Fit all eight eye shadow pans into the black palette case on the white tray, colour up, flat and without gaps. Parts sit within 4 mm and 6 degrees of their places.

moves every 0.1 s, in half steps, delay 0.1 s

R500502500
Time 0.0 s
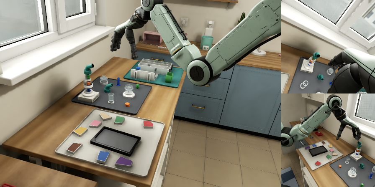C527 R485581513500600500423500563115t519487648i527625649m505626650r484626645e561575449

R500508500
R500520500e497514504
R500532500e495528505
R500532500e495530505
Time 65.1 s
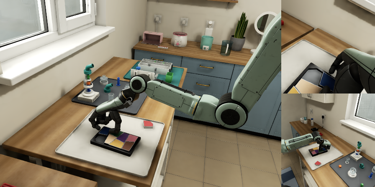C527 R470649450495598482405500531023t522527629i523585630m508554586r487550576e581597418

R500488500i500499500r500499503
R502480500500502500500t500498499i500502500
R509482506500508500500t500497499i499503500
R523490510502518498500t500497500
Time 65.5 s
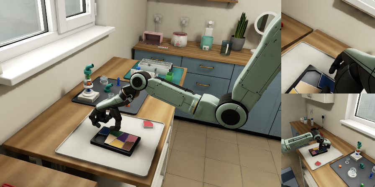C527 R471646450494598483405500532024t522526629i523586630m508553589r487548580e581597417

R542494517505534497500
R559498524507548497500i500501500
R570500528507556495500
R576502531507560493500
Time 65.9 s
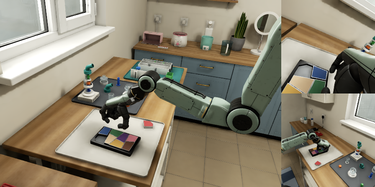C527 R481644455492599488419500558027t522524629i522588630m508553589r487548580e589599413

R577504533507562493500
R576504533508562491500
R575504535506562491500
R573502535504562490500
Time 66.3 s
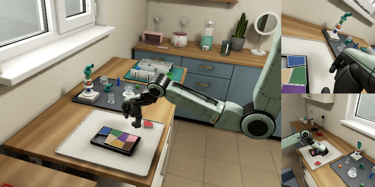C527 R498644463493600496455500589028t522524629i522589630m508553589r487548580e599600409

R570506532502558488500
R560508527502550490500
R543510520501538492500
R528510513501524494500
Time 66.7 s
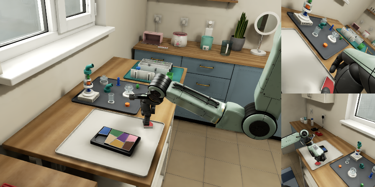C527 R513644469498600500494500600028t522524629i522589630m508553589r487548580e600600408

R513508506501510496500
hold
hold
hold
R500524500
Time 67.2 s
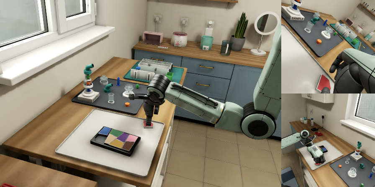C527 R516645471500600500502500600028t522524629i522589630m508553589r487548580e599600408

R500542500
R500534500
R500518500t500502500i500498500
Rt500505500i500495500
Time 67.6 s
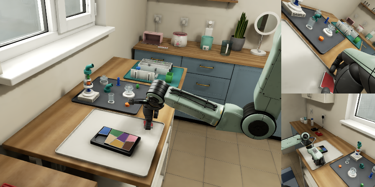C527 R516651471500600500501500600028t522524629i522589630m508553589r487548580e600600408

hold
Rt500504500i500495500
Rt500499500i500499500
Rt500501499i500497499m500499499r500500499
Rt501505498i501494498m500500496r500500496
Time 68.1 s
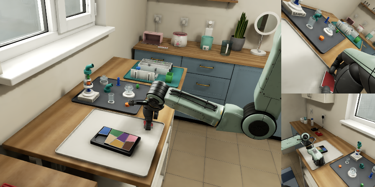C527 R516652471500600500501500600022t522527629i522584631m508553589r487548580e600600408

Rt501507498i501493498
R498500500m500500496r500500496
R498484500t500508497i501492497m500500496r500500497
R498470500m500500496r500500497
